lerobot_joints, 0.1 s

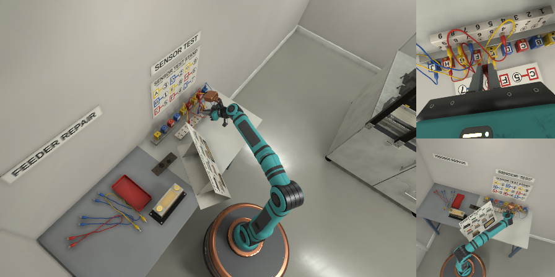R joints 31 2 102 51 43 -66, 760 -277 133, 79 15 -59, -15 99 4, 13. Camera 302 538 1339, 22 -48 -85, -77 -62 15
{"j1.pos": 30.7, "j2.pos": 1.6, "j3.pos": 102.0, "j4.pos": 50.8, "j5.pos": 43.3, "j6.pos": -66.2, "grip.pos": 11}

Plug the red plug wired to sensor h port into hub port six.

{"j1.pos": 27.5, "j2.pos": 3.1, "j3.pos": 105.0, "j4.pos": 64.7, "j5.pos": 30.5, "j6.pos": -77.9, "grip.pos": 0}
